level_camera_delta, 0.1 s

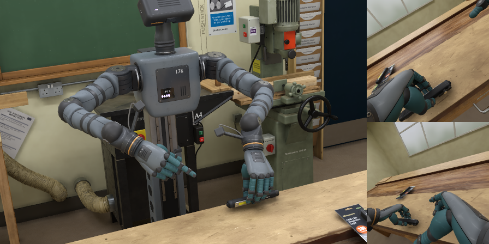R -37 560 1352, 78 56 28, 32 2 -95, 71, tips 15 -12 123, 15 104 124, 6 44 74, -10 40 66, -22 39 60. L 138 683 1384, -20 98 -7, -26 1 97, 14, tips 16 -28 125, 21 -58 126, 4 -57 125, -12 -55 121, -27 -56 109. Camera 710, -2 30 95, 100 7 0

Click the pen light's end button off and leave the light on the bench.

R495500500500500500501t500500500i500502499m500500500r500500500l501500500 L500507500500500500486t502478493i500511496m501505498r501503498l500500500
